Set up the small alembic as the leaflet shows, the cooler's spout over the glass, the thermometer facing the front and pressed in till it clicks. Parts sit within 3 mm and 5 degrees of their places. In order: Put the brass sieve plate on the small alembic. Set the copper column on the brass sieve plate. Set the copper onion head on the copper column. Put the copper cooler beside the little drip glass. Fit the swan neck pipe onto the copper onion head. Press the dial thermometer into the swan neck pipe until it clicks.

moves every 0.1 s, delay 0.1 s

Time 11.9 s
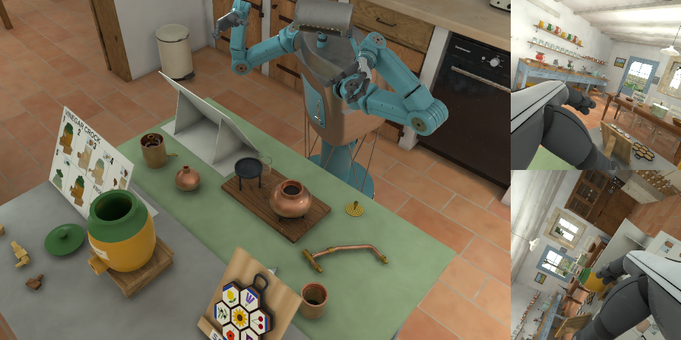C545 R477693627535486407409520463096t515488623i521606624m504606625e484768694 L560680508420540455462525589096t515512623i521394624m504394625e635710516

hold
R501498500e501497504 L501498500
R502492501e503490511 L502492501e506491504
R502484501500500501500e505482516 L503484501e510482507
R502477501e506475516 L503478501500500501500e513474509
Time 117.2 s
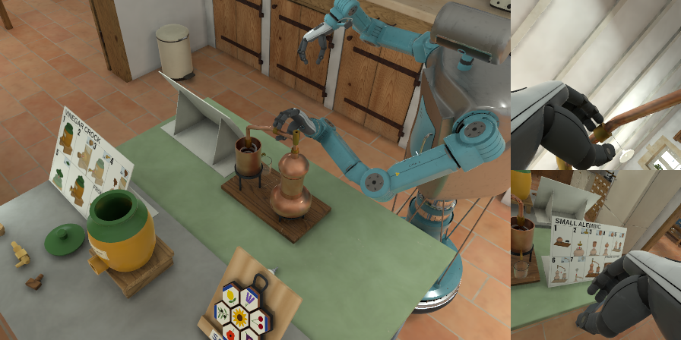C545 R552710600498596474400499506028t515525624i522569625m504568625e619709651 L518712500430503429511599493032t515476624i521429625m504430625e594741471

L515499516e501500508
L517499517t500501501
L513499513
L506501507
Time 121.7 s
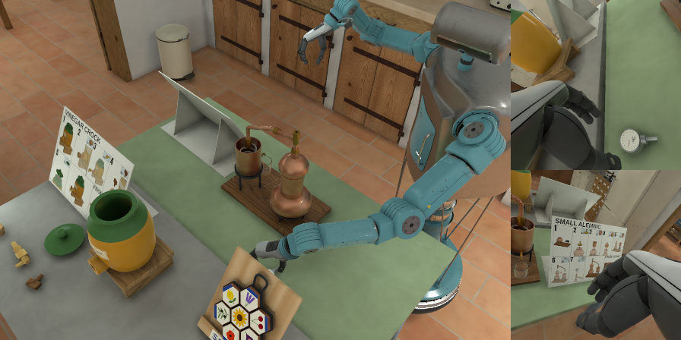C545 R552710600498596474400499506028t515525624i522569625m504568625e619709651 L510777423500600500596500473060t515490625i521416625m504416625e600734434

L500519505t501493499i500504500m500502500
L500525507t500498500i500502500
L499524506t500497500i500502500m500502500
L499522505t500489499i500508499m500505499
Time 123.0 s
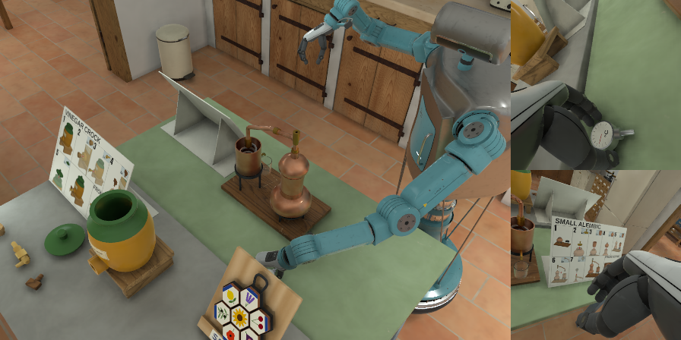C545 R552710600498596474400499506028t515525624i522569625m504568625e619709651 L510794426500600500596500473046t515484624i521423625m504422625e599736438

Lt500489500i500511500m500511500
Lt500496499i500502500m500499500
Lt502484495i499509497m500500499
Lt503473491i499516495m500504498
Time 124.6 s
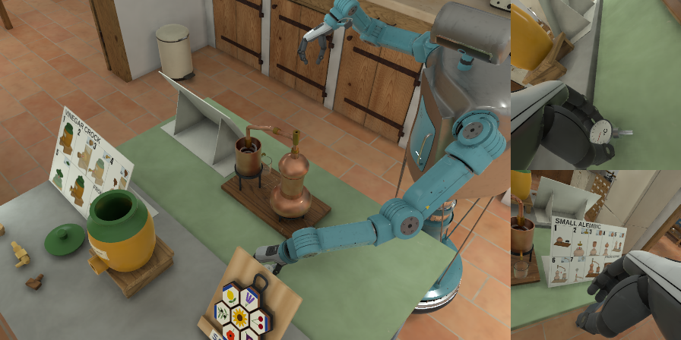C545 R552710600498596474400499506028t515525624i522569625m504568625e619709651 L509782426496600496597503474030t514476624i521429626m504432625e604739435

L503446508489499511500t504474491i500519494m501506498
L504446510488499511500t505471490i499521493
L504446512488500511500t505471490i499522493m500507498
L505446514488500511500
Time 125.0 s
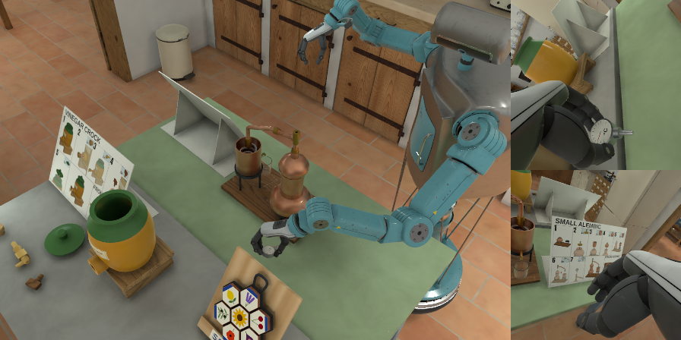C545 R552710600498596474400499506028t515525624i522569625m504568625e619709651 L511759429481596480596513474029t515475624i521429625m504432625e609741431

L505447516488500511500
L505449519488500511500e495498503
L506449521487500512500
L507451524487500512500
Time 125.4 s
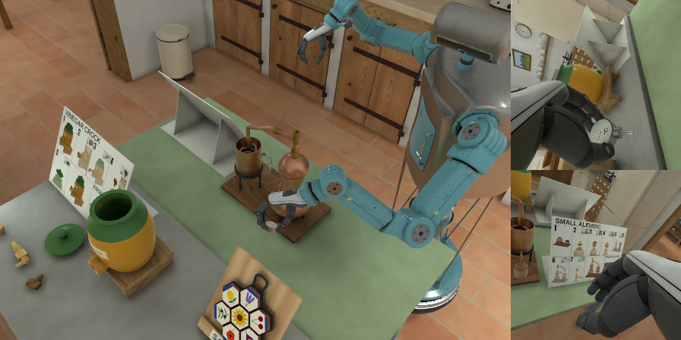C545 R552710600498597474400499506028t515525624i522569625m504568625e619709651 L512736436466586463592524470029t515475624i523429625m504433624e607740432

L508452526488500512500t504474491i498521493m501505498
L508454529488500512500t504475492i498520494m501504498
L509455530487500512500t504480494i498517495m501503499
L510456531487500512500
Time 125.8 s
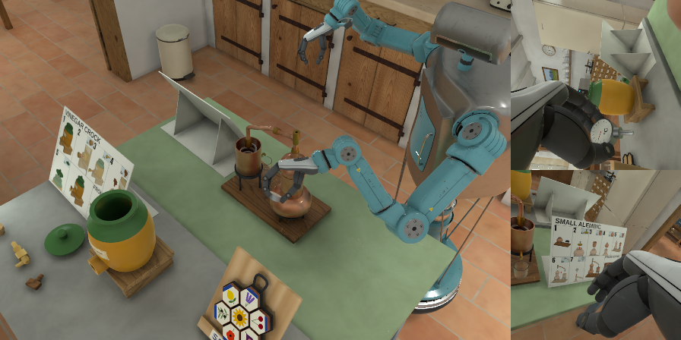C545 R552710600498597474400499506028t515525624i522569625m504568625e619709651 L515716446452571448587534465029t515475624i522429625m504432624e602737434

L511457532487500512500
L511459531487500512500
L512460529487501513500
L514465527486501514500
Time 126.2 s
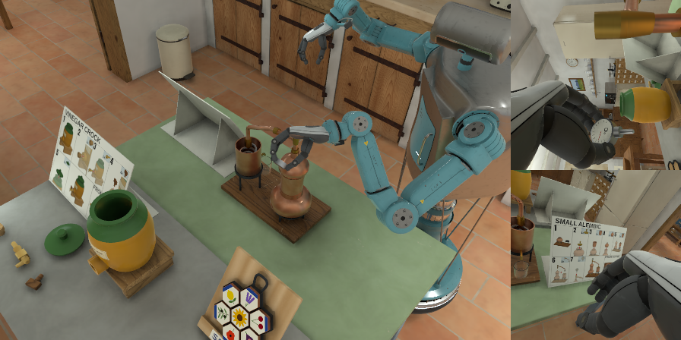C545 R552710600498597474400499506028t515525624i522569625m504568625e619709651 L519699458442553438581541459029t516475624i522429625m504432624e597734438

L515470528486501514500
L516477533487501513500
L516483539487500513500
L516490543487500514500
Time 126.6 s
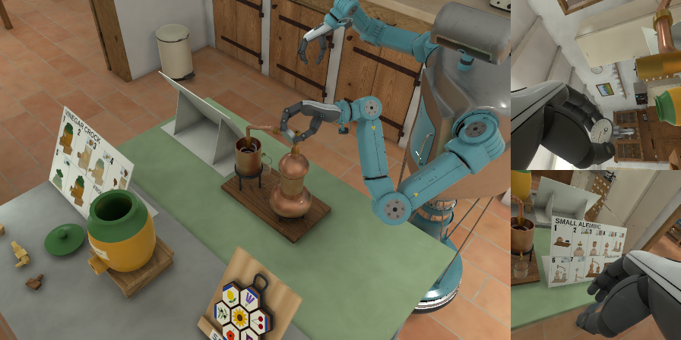C545 R552710600498597474400499506028t515525624i522569625m504568625e619709651 L525685470433527431572547449029t516475624i522429625m504432624e594731443

L515498542487501513500
L511508531490501509500
L506514519495500506500
L502511508498500503500
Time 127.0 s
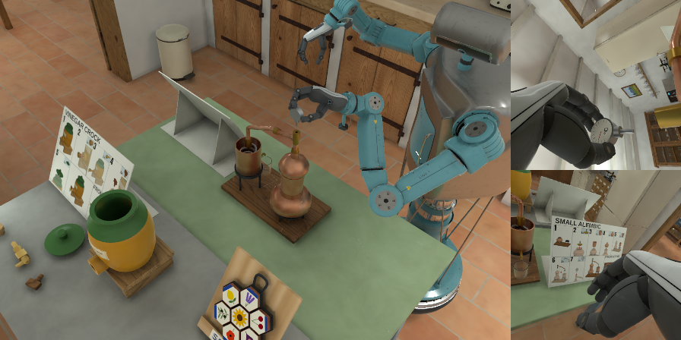C545 R552710600498597474400499506028t515525624i522569625m504568625e619709651 L531683486430503429563549440029t516475624i522429625m504432624e593734449

hold
hold
hold
L500502499501500500500
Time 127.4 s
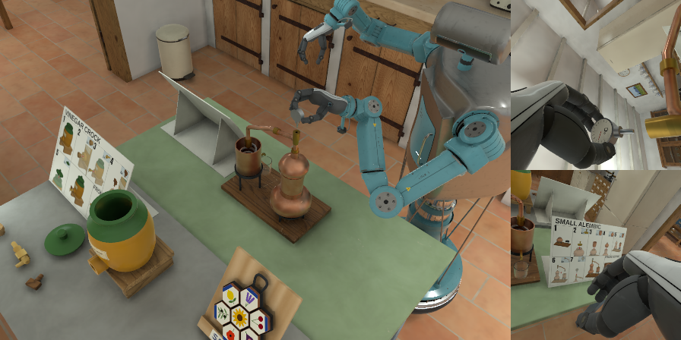C545 R552710600498596474400499506028t515525624i522569625m504568625e619709651 L531686488430500429562550439029t516475624i522429625m504432624e594736450

L501504499502501502500
L501505499503501503500
L501505498503501503500e504503494
L501506499502501502500
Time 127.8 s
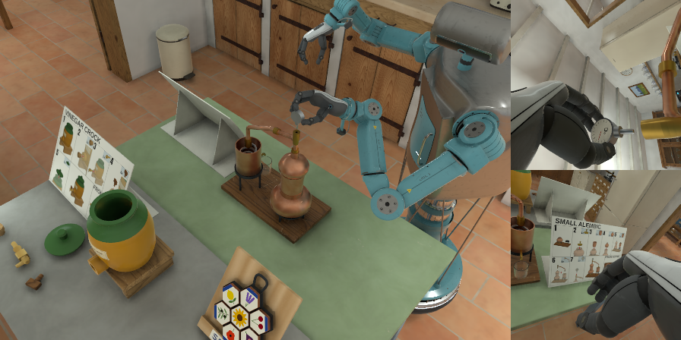C545 R552710600498596474400499506028t515525624i522569625m504568625e619709651 L531688487429500430559554441029t516475624i522429625m504432624e596738448

L501506499
L500506500501500501500
L500506500
L500506500501500500500
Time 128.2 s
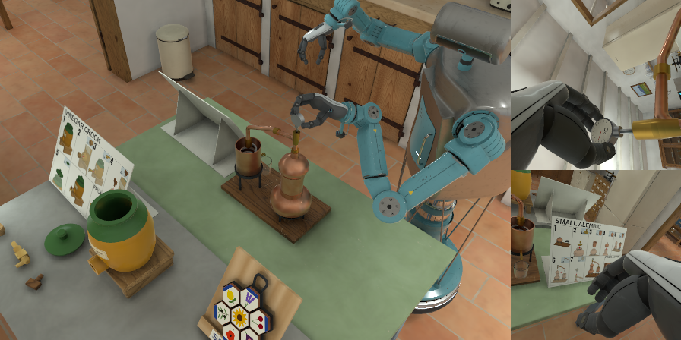C545 R552710600498596474400499506028t515525624i522569625m504568625e619709651 L532690487429500430558556441029t516475624i522429625m504432624e597739447

L500506499
L500506499
L500505500t502479494i498518495
Lt503477493i498521494m500505499
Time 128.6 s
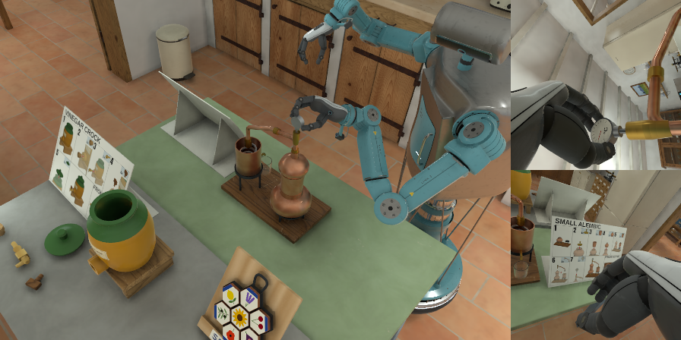C545 R552710600498596474400499506028t515525624i522569625m504568625e619709651 L532692487429500430558557441029t516475624i522428625m504432624e598740447

Lt503474491i498523493m500506498
Lt504472490i499524492m501507497
hold
L499503500
L499505499
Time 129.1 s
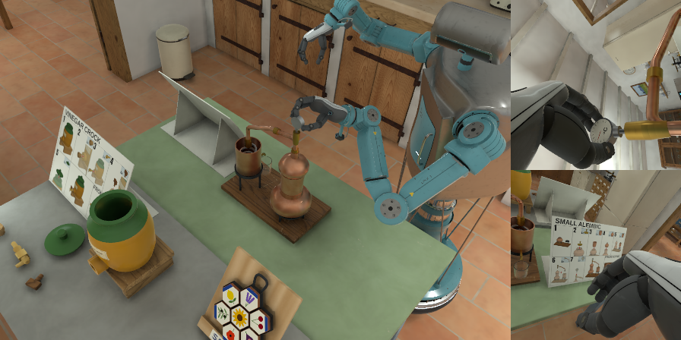C545 R552710600498596474400499506028t515525624i522569625m504568625e619709651 L532692487429500430558557441029t515474624i521428625m504432624e598740447

L499507499
L499505499
L499505500
L499506499
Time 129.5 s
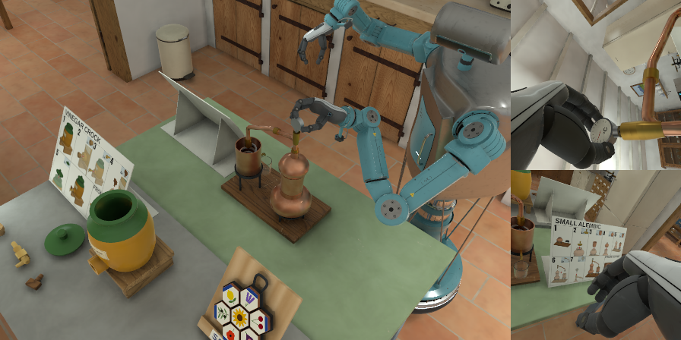C545 R552710600498596474400499506028t515525624i522569625m504568625e619709651 L532693487429500430558557441029t515474624i521428625m504432624e599741447

L499507499
L499507499
L499507500
L499507500
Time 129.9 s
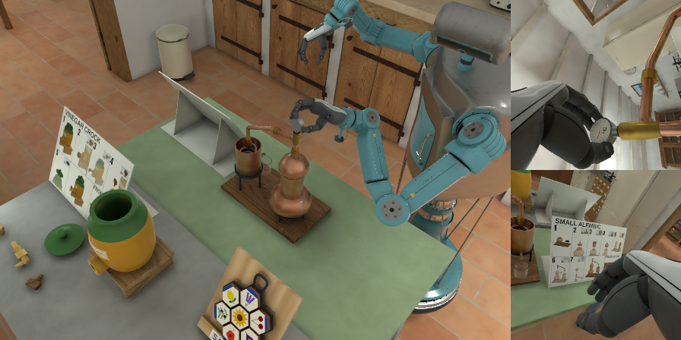C545 R552710600498596474400499506028t515525624i522569625m504568625e619709651 L532694487429500430557557441029t515473624i521427625m504431624e599741446

L499508500
L499506499
L499506500
L499507500
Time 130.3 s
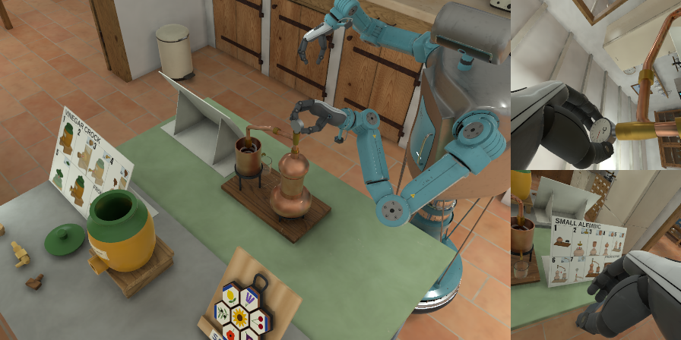C545 R552710600498596474400499506028t515525624i522569625m504568625e619709651 L532695487429500430557557441029t514473624i521427625m504431624e600742446

L499508500
hold
Lt505475492i499526492
hold
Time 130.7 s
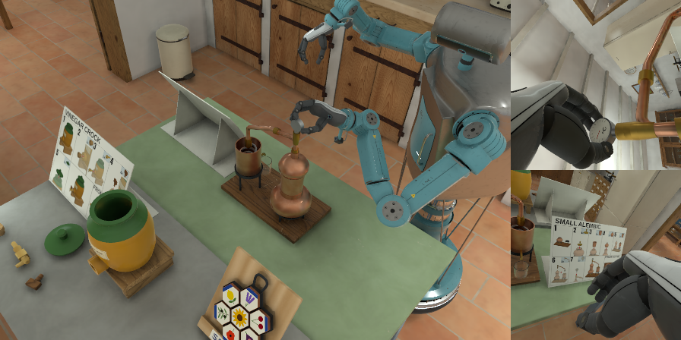C545 R552710600498596474400499506028t515525624i522569625m504568625e619709651 L532695487429500430557558441029t514473624i521427626m504430624e600742446

hold
L498502500500500499500t504483495i499518495m501506498
L498503500500500498500t501496499i500504499m500502499
L498502500t500501500i500499500m500499500
L499501500t500501500i500499500m500498500
L499500500t500502500i500499500m500498500
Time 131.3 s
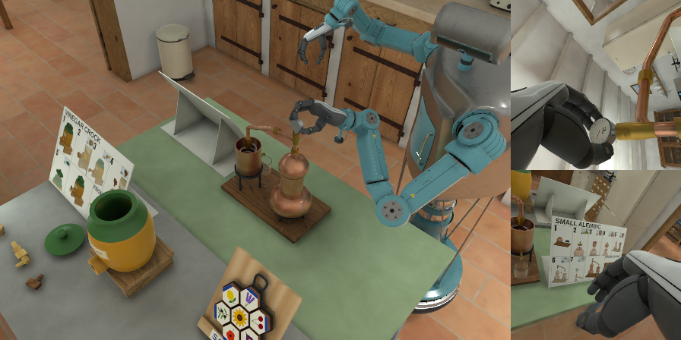C545 R552710600498596474400499506028t515525624i522569625m504568625e619709651 L532695487429501430558557442032t514474624i521425626m503429624e600742447

Lt500502500i500498500m500498500
Lt501509500i500494500m500493500
Lt501510500i500494500m501492500
Li500497500m501496501
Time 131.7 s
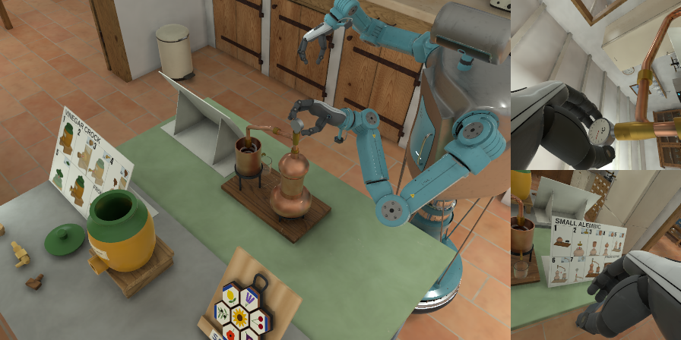C545 R552710600498596474400499506028t515525624i522569625m504568625e619709651 L531695487429501430558556441046t514482624i521420626m504422625e599742447

Li500501500
hold
L501500501
L508500507t501500501
L515500515
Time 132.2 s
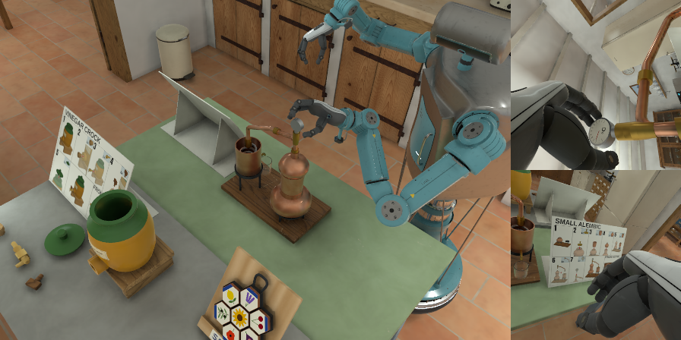C545 R552710600498596474400499506028t515525624i522569625m504568625e619709651 L532695487429501430558556441050t515486624i521420626m504421626e599742448

L521500521
L524500524
L525500524
L524500524
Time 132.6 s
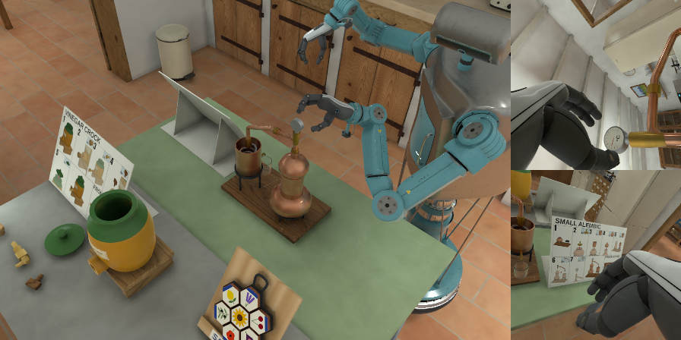C545 R552710600498597474400499506028t515525624i522569625m504568625e619709651 L541695496428501430558557441050t515485625i521420626m504421626e599745457

L521500521e498502522
L517500517
L510499509
L503500503
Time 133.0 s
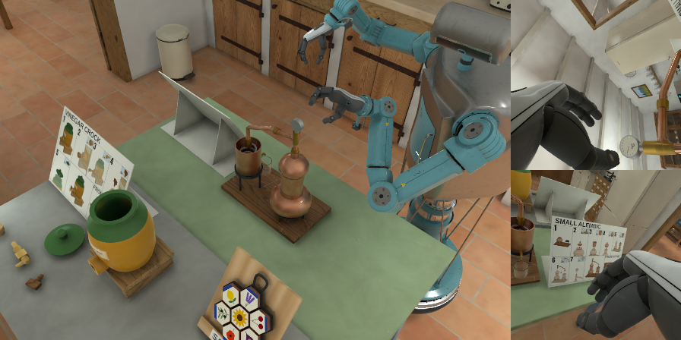C545 R552710600498597474400499506028t515525624i522569625m504568625e619709651 L548695504429501430558557441050t515485625i521420626m504421626e598746463

hold
hold
hold
hold
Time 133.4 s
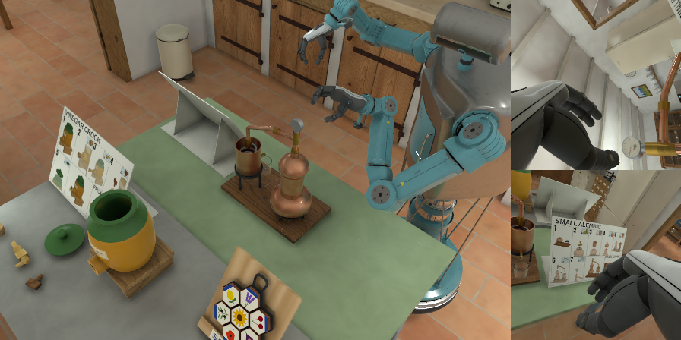C545 R552710600498596474400499506028t515525624i522569625m504568625e619709651 L549695505429501430558556441050t515485625i521420626m504421626e599746464

hold
hold
hold
hold
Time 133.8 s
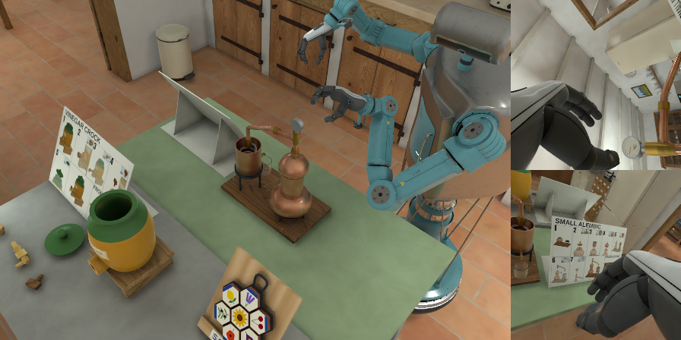C545 R552710600498596474400499506028t515525624i522569625m504568625e619709651 L549695505429501430558556441050t515485625i521420626m504421626e599746464

done
